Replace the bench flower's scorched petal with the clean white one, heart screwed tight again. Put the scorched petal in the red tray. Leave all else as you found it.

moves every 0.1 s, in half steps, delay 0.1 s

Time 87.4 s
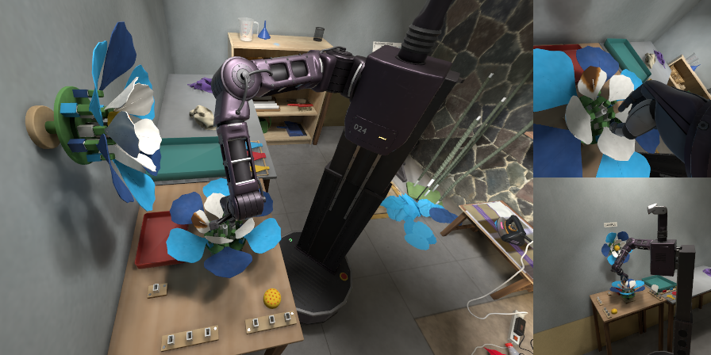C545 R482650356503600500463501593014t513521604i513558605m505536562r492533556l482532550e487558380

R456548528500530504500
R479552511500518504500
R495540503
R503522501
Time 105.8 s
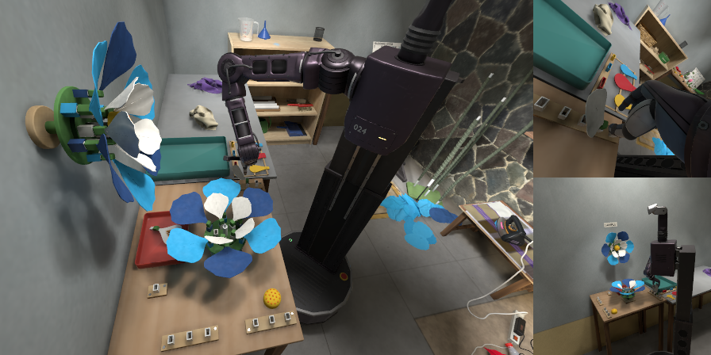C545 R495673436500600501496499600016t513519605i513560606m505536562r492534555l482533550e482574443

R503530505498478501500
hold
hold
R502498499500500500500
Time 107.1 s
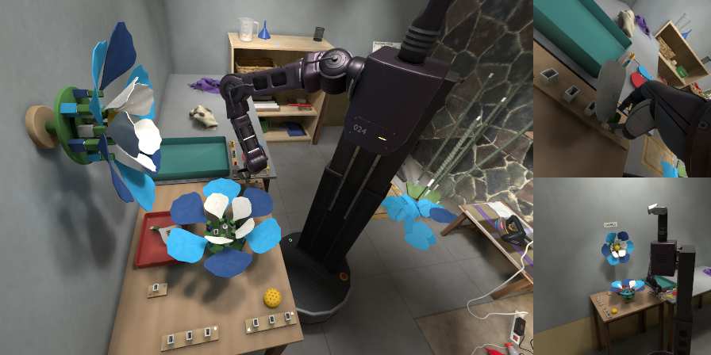C545 R497689437500600500481500598015t513520605i513559606m505536562r492534555l482533550e484587437

R502506499
R502502499
R502500499
Rt500505500i500494500
hold
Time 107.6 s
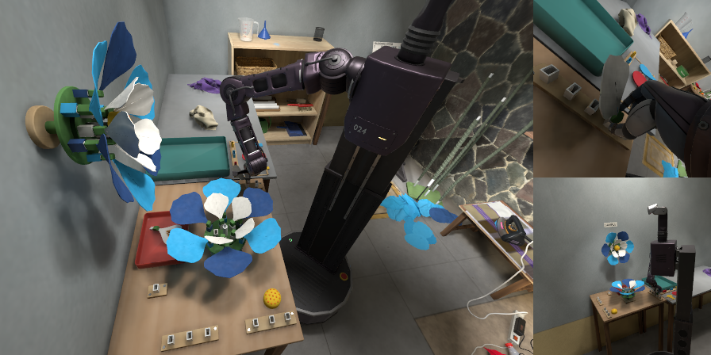C545 R497690437500600500481500598014t513520605i513559606m505536562r492534555l482533550e484588437

Rt500505500i500494500
Rt499504500i500494500
Rt499504500i500494500
Rt499501500i500496500
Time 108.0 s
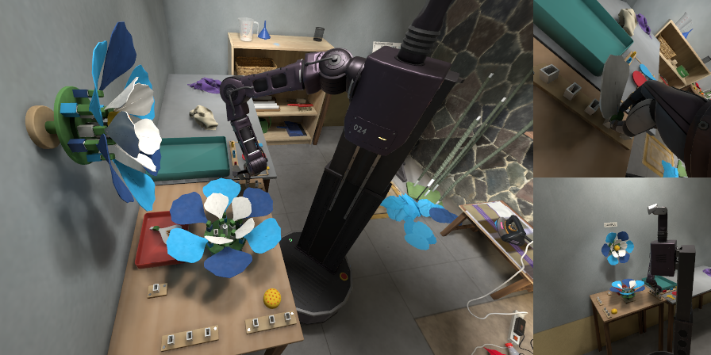C545 R497690437500600500481500598006t513525605i513552606m505536562r492534555l482533550e484588437

Rt501505498i501494498m500500499l500500499
Rt501507498i501493497m500500497r500500498l500500498
R502496499t501510497i501492497
R502490499i501492498m500500497r500500497l500500498
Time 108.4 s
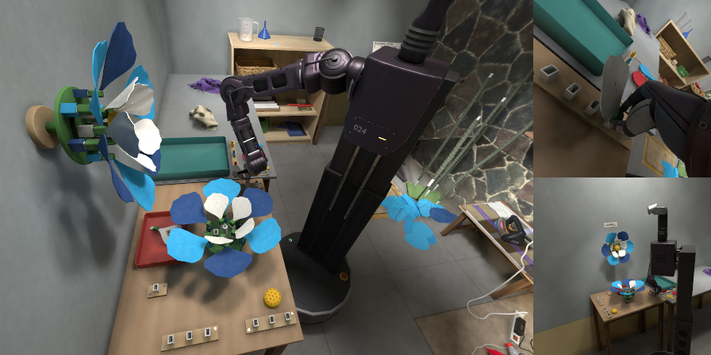C545 R497690437500600500481500598005t513526604i513550605m505536560r492534554l482533549e484588437

R502484499t501509498m500500497l501500498
R502478499r500500498
R502470499i502491497m500500497r500500498l500500498
R502466499
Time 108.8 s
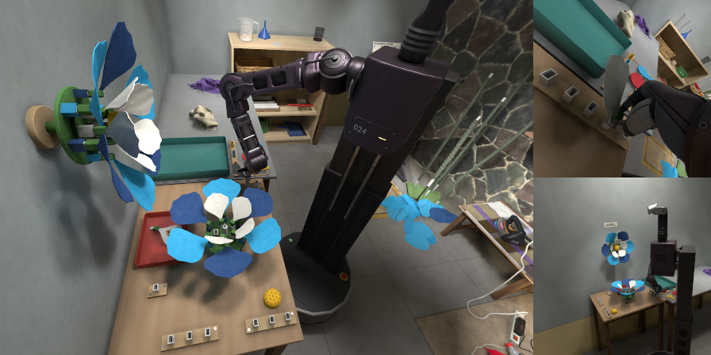C545 R497685437500600500481500598004t513527605i513550606m505537557r492534551l483533546e484585439

R502464499
R502464499m500501499r499501499l500501499
R502470499
hold
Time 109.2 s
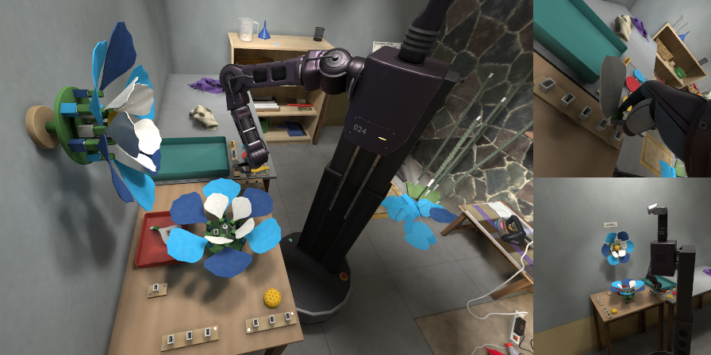C545 R497679437500600500481500598004t513527605i514549606m505537555r492534550l482533545e484581442

hold
Ri500493498r500501499l500501499
hold
hold
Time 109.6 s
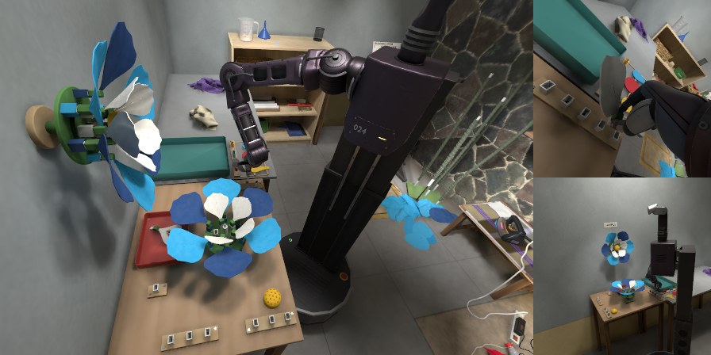C545 R497678437500600500481500598004t513527605i513550606m505538555r491535549l482534544e484580444

hold
hold
R499500498
hold
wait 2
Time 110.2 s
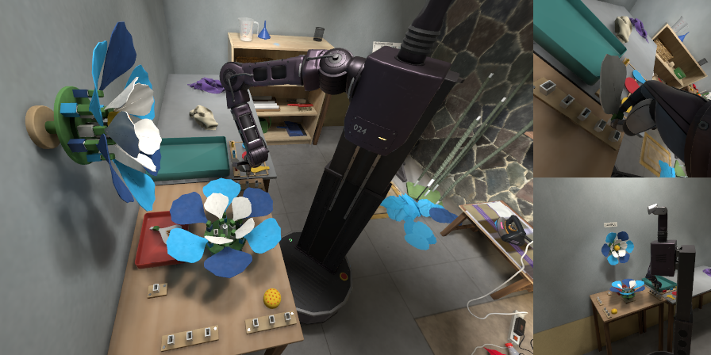C545 R497678437500600500481500598004t513527604i513550606m505538555r491535549l482535544e484580443

R503480479500502500500
R505460456501504502500
R507442434501506502500e487478475
R506432417501508502500e474462441
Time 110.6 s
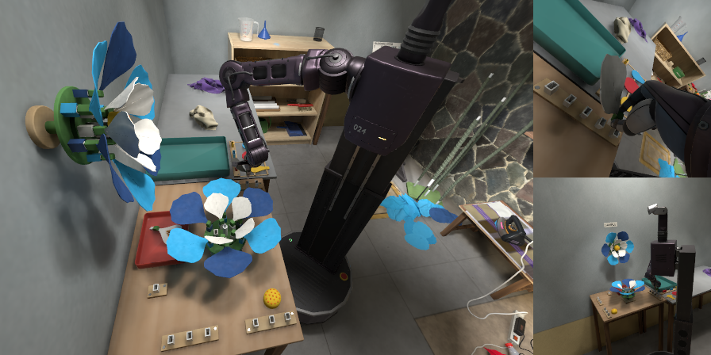C545 R497673432499600500482500598004t513527604i513550606m505538555r491535549l482535544e483578442

R502424406501508502500e467444412
R497420402503508501500e471434400
R490420399503508501500e481430403
R483426399503506498500e490434414
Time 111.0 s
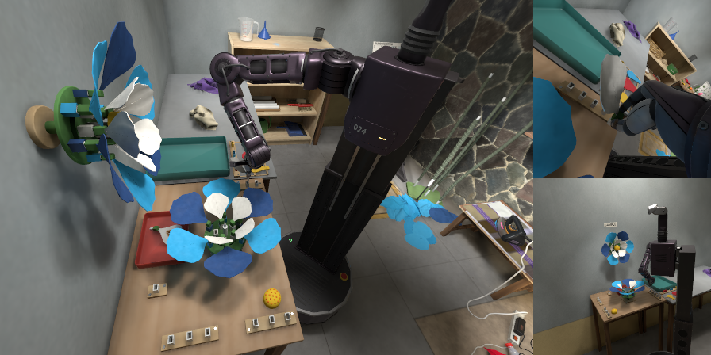C545 R497660416499600501487499599004t513527604i513550606m505538555r491535549l482535544e478569428

R470436398502500496500
R458448394501496494500e504444421
R447466391500494496500e509458421
R440482389498492497500e514478418
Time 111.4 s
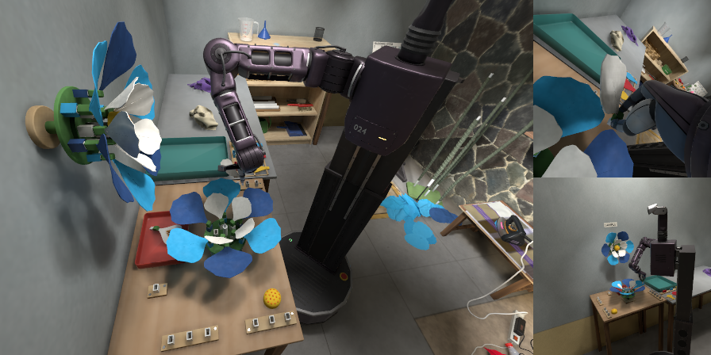C545 R490646393501600502488498599004t513527604i513550606m505538555r491535549l482535544e477555407

R442504395499492498500e515506424
R443518401497492499500e518522424
R453534412497494502500e520536428
R463544424496494505500
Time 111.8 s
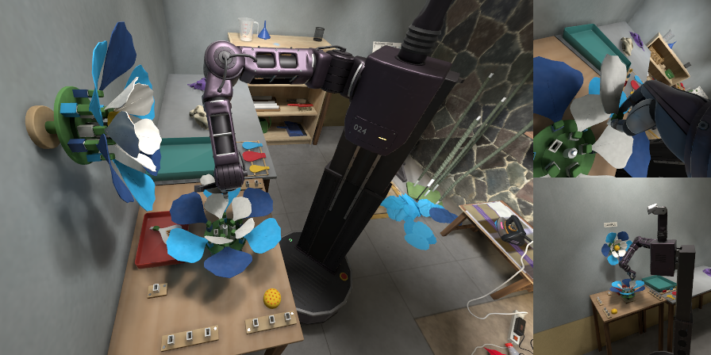C545 R480647374503600502483499599004t513527604i513550606m505538555r491535549l482535544e480556396

R476554444
R485556465498498504500
R495556484
R500546496
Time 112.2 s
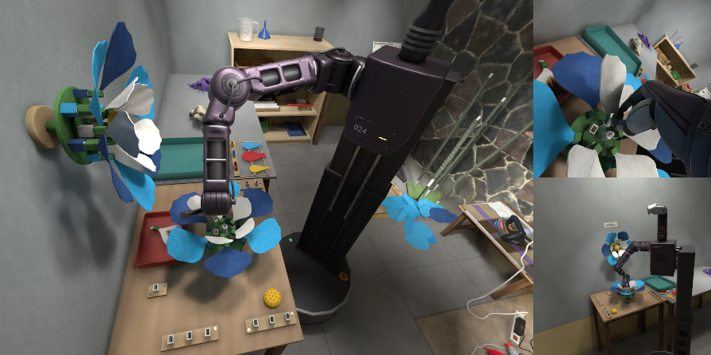C545 R473657362501600501481500598004t513527604i513550606m505538555r491535549l482535544e485566384

R503528501499500503500
hold
hold
hold
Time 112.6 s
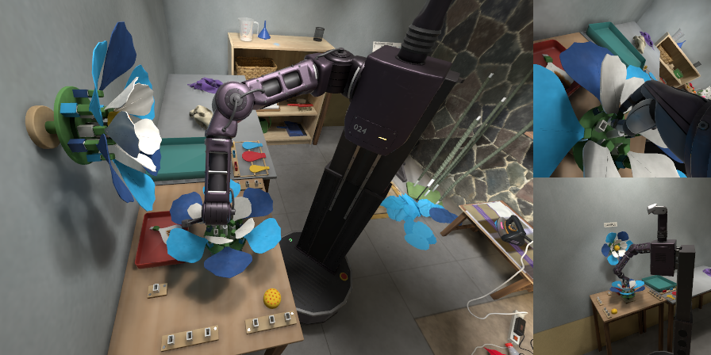C545 R473663361500600500481500598004t513527604i513550606m505538555r491535549l482535544e487571382

hold
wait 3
R504496502
hold
R501498502
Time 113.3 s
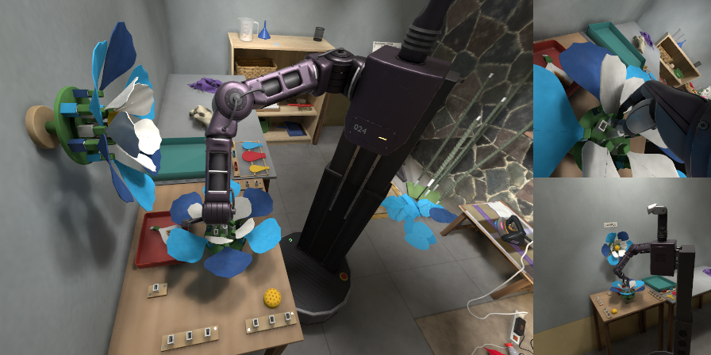C545 R473663361500600500481500598004t513527604i513550606m505538555r491535549l482535544e486571382

hold
hold
R506510498
R505520497
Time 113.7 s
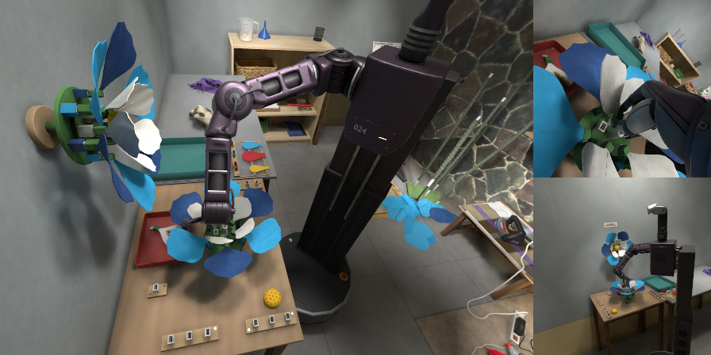C545 R473664361500600500481500598004t513527604i513550606m505538555r491535549l482535544e487571382

R505522497
R503518498
R503514501
R503512501
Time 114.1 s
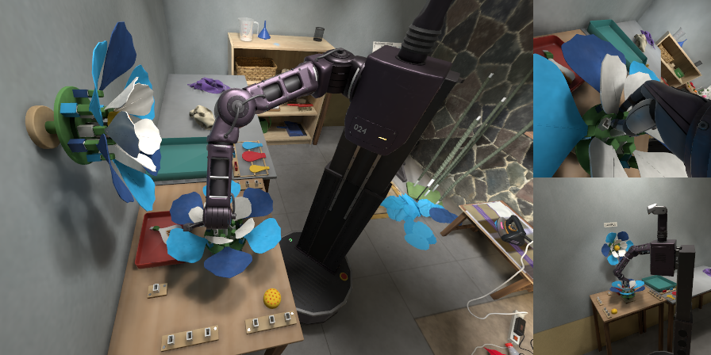C545 R473667361500600500481500598004t513527604i513550606m505538555r491535549l482535544e488574381

R503512501
R503514501
R503518501
R504518500498500501500
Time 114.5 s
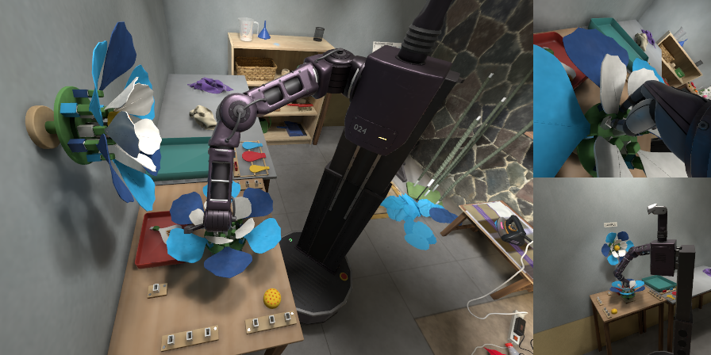C545 R473670361500600500481500598004t513527604i513550606m505538555r491535549l482535544e489577381

R504518500
R503514498
hold
hold
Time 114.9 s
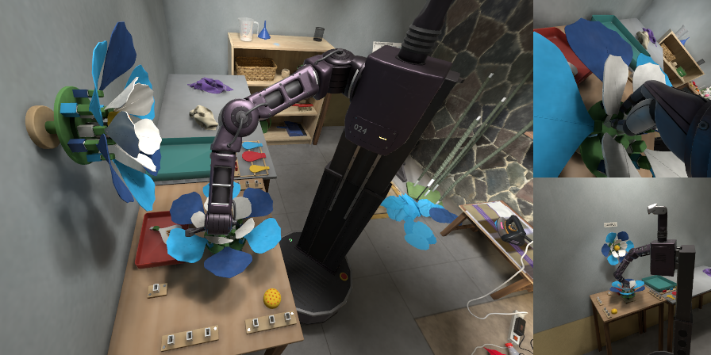C545 R474674361500600500481500598004t513527604i513550606m505538555r491535549l482535544e490580380

Rt502507498i501492497
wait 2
Rt501504499i501496499
Rt499500500i500500501
Rt500498500i500502500
Rt500496500i499504500
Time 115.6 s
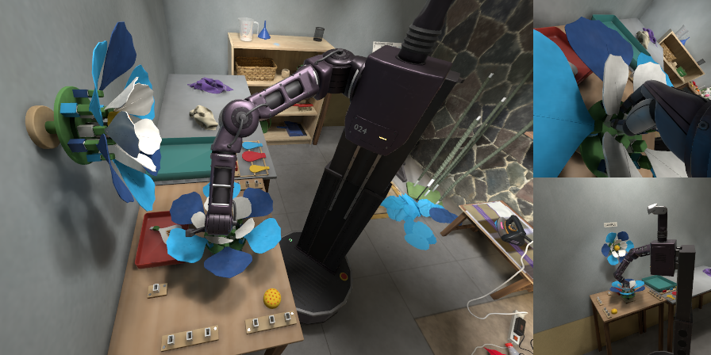C545 R474674361500600500481500598005t513527605i513551606m505538555r491535549l482535544e490580380

Rt500493500i499508499m500500502r500500501l500500501
Rr500498503
Rt500497500i500504500m500498504l501498503
Rm500499504r500498503l501498503
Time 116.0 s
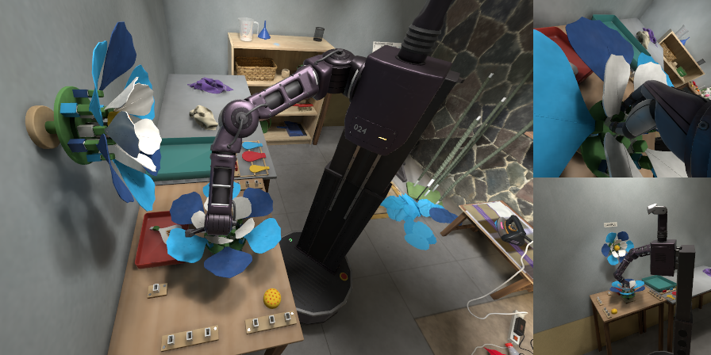C545 R474674361500600500481500598015t513521605i512558605m506538557r492534551l482535545e490580380

R503496501i500499500m500500504r500500502l500499502
R503494501m500500502r500500502l500500501
R503486501m500500502l500500501
R503474501r500500502l500500501
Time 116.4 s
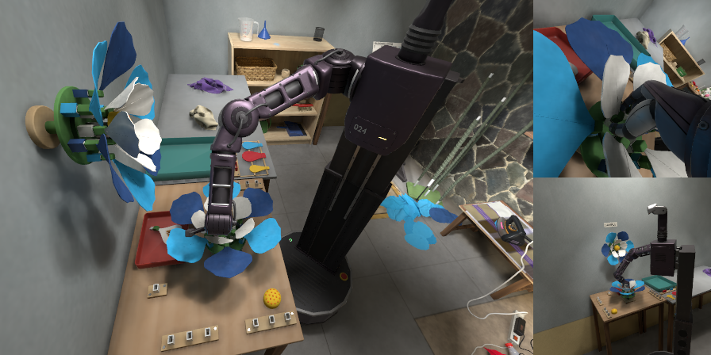C545 R474673361500600499481500598014t513520604i512558606m506536561r492533553l482533548e490579380

R503458501l500500501
R503440501l500500501
R503430501l501500501
R503426501l501500501e483442514
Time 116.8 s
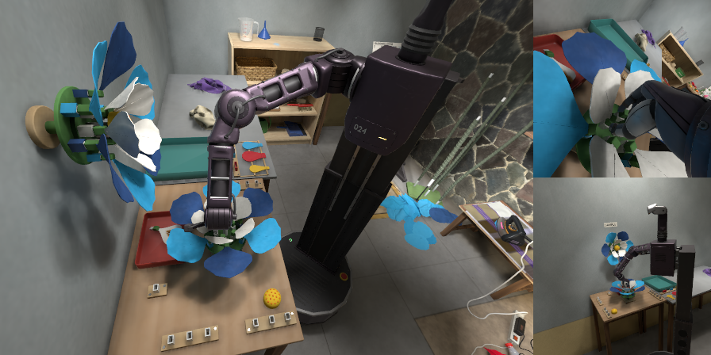C545 R474664360500600499481501598014t513520604i512558606m506536562r492533555l482533549e486571383

R503434501e488448510
R503446501l500500501e493456507
R503464501
R503482501
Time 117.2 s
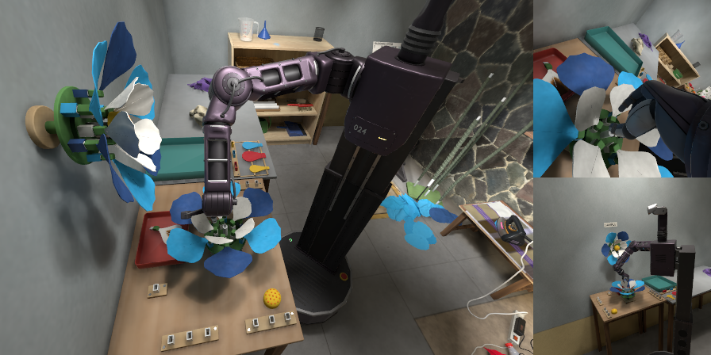C545 R474653361500600499481501598014t513520604i512558606m506536562r492533555l482533550e485563384

hold
hold
hold
Rt500497501i500504501m499500504
Rt500488502i500514502m499503518
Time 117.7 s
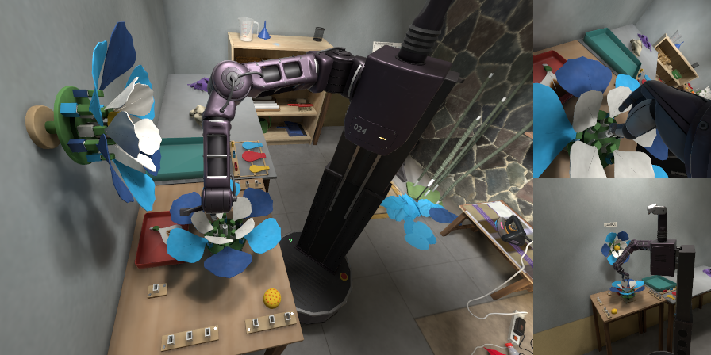C545 R474651361500600500481500598015t513520605i512559606m505536563r492533555l482533550e484561385

Rt500477501i505525501m498520536
Rt500474498i505524498m500547538
Rt500480497i505518497m500545525
Ri504509498m502535508
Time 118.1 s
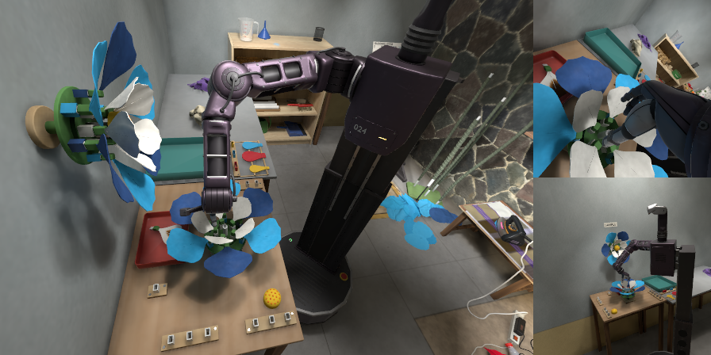C545 R474651361500600500481500598065t512497605i517584606m504565603r492533555l482533550e484561385

Rm501516500
hold
hold
R528492484499484498500t500509501i500495501m500495500
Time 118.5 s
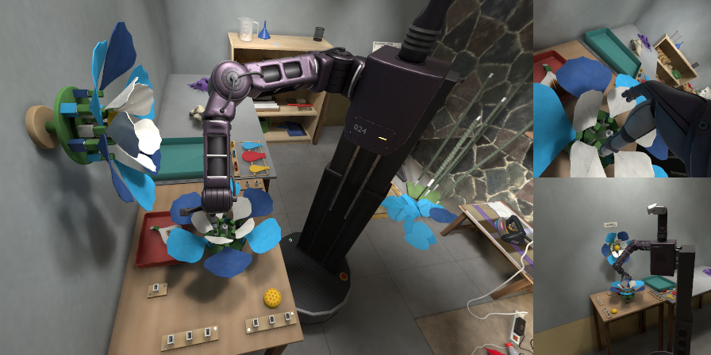C545 R474651361500600500481500598080t512490603i520589604m505589606r492533555l482533550e484561385

R555486467499468498500i500489501m500489500
R581478445500452500500t500508501i500494501
R596476431500442500500t500504500i500496500m500496500e548460424
R605484419501436502500t500505501m500499500e566466407
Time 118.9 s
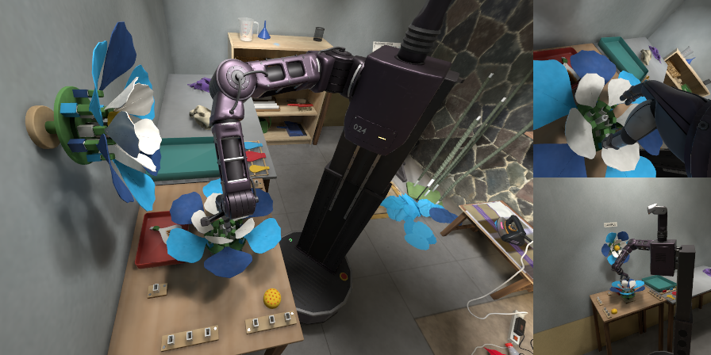C545 R487648351501600499453501588068t513499605i520581606m505579605r492533555l482533550e489556376

R606496410501432502500t500514501i500493501m500495500r500501499l500500498e580482403
R604514407501428502500t500505500i500499500m500498500r500501500l501500500
R598528408501426502500t500511500i500495501m500494500r500501498l500500499
R594550413501424502500t500492499i500502499m500502500r500500501l500500501
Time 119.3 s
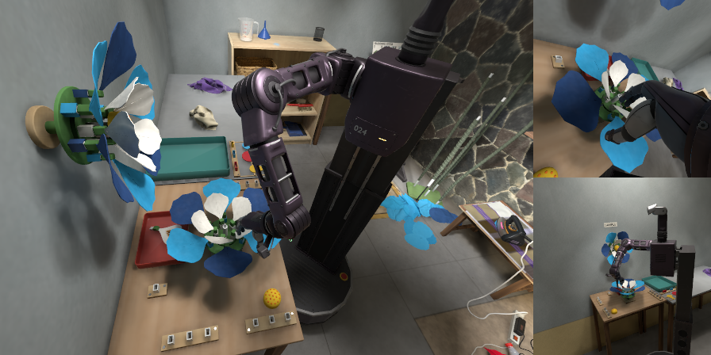C545 R505649335499600500421499561056t513508605i520577606m505576606r492534555l482533549e502555361

R584570420501424502500
R568588435500428500500e536604486
R551598450499436498500e511624514
R529598472496452498500e503618527
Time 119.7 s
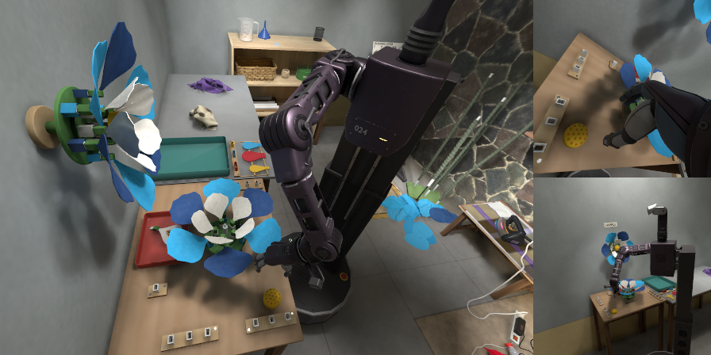C545 R522666319499600501400499509065t513501604i520578605m505578606r492534555l482533550e516575353

R515590483496466498500e510596527
R507580493499478498500e510584527
R502564499500488500500e511568524
R499540503e506540517
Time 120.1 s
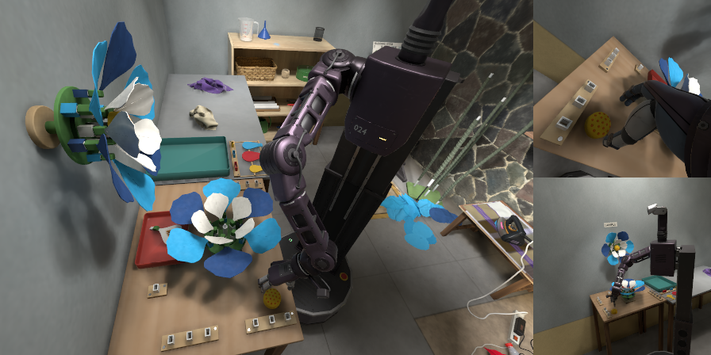C545 R524682317500600501400500491065t513500604i520579605m505578606r492534555l482533550e518591357

hold
hold
hold
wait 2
R500516500e505520508
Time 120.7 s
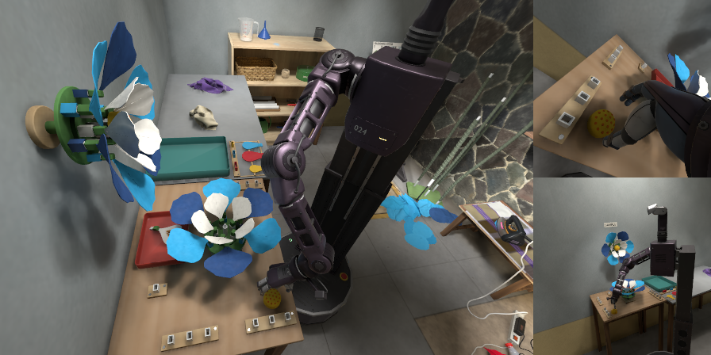C545 R524684317500600500400500491065t513500604i520579605m505578606r492534555l482533550e519593358

R500534500e514540517
R501552502e523554525
R501554502497500499500e528554522
R501550502e530548521
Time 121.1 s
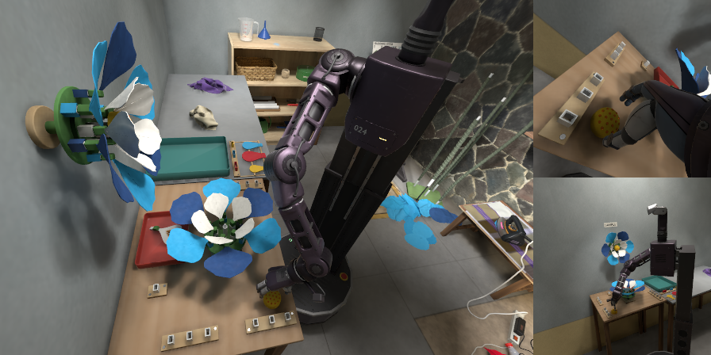C545 R524690317500600501400500491065t513500604i520579605m505578606r492534555l482533550e521600361

R501538502e528540518
R501524502e520528513
R503512501e512520507
R502506499
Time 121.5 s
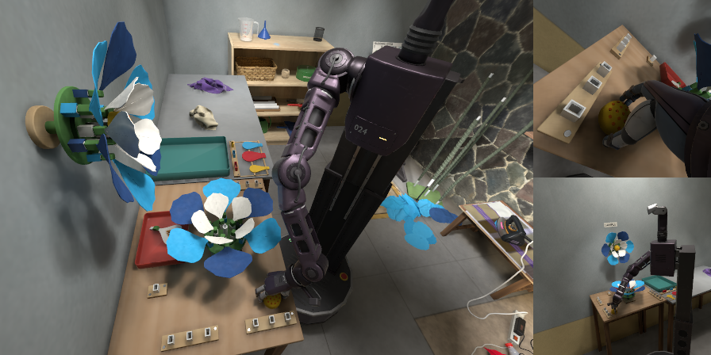C545 R524698317500600500400500491065t513500604i520579605m505578606r492534555l482533550e527609365

hold
hold
Rt500506500i500493500m500494500
Rt500512500i500487500m500488500
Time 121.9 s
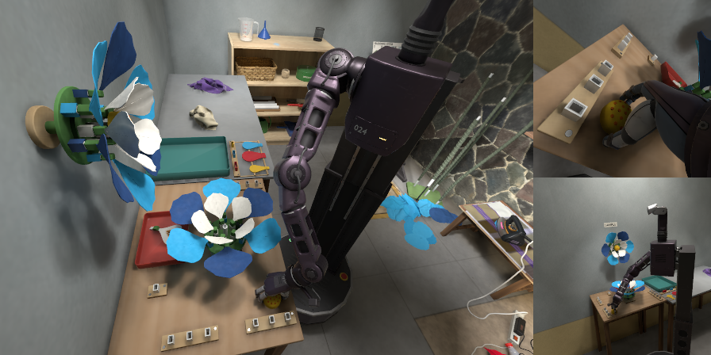C545 R524699317500600499400500491065t513500604i520578605m505578606r492534555l482533550e527609365

Rt500505500i500497500m500495500
R501498502t500511500i500495500m500495499r500500499l500500499
Rt502526496i499489499m500490497r500500497l501500498
Rt503539489i499480497m500482495
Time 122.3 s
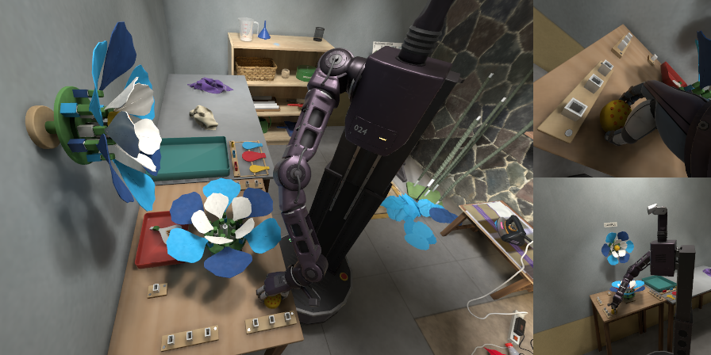C545 R524699317500600499400500491050t513508605i520571605m505571605r492534555l482533550e527609365

Rt503538488i499480497m500481495l501500498
R503492501t503539487i498477496m500479494r500500498l501500498
R503482501r500500498
R502466499t503534489i498479496m500480495r500500498l500500498
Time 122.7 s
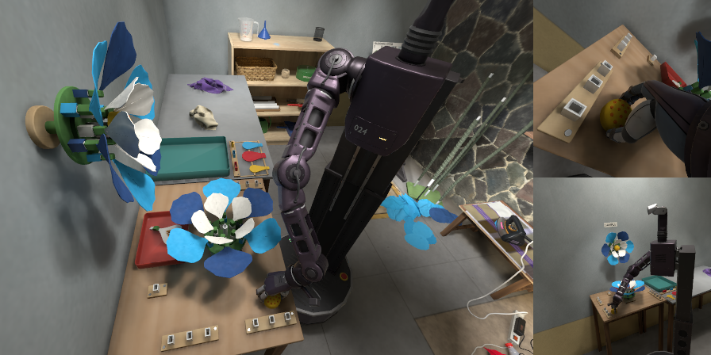C545 R524698317500600499400500491046t512511605i521570605m505570605r492534552l483533547e527609365

R500456500t503528493i498483498m500485497r500500498l500500498
R500448500t502521496i498487499m500489498r500500498e464458485
R501448502t502516498i498490499m500492499r500500498l500500498e469456484
R503464501t501512499i499492500m500493500r500501498l500501498
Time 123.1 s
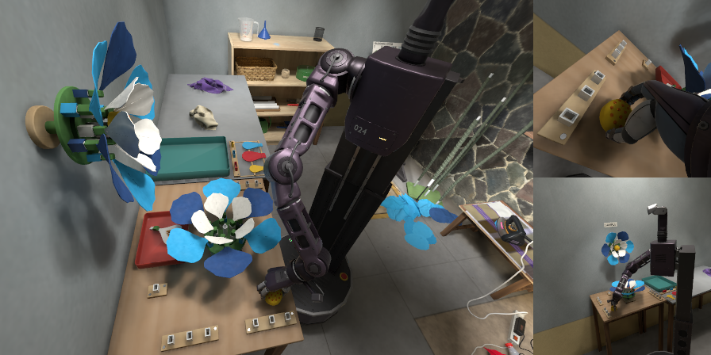C545 R524689317500600499400500491047t513510604i520570605m505570605r492534550l482533545e520603364

Rt501511499i499493500m500494500
Rt501516498i499490499m500492499
Rt502526495i499486498m500488497r499501499l500501500
Rt503538489i498480497m500482495
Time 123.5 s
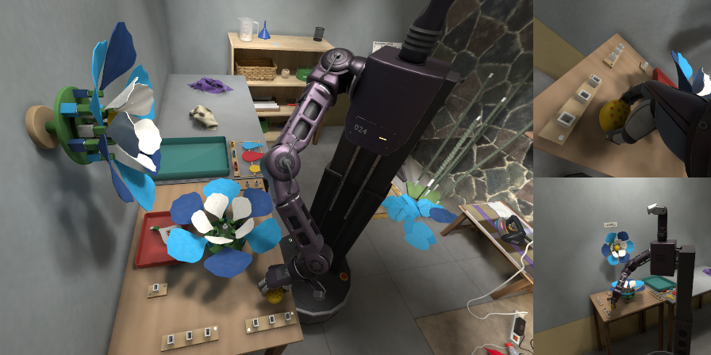C545 R524686317500600499400500491048t513509604i520569605m505569606r492535548l482534543e518599363

Rt503541487i498479496m500481494r500501499
Rt503540488
R502500499t503537489i498480496m500482495
Rt503532492i498483497m500485496l500501499
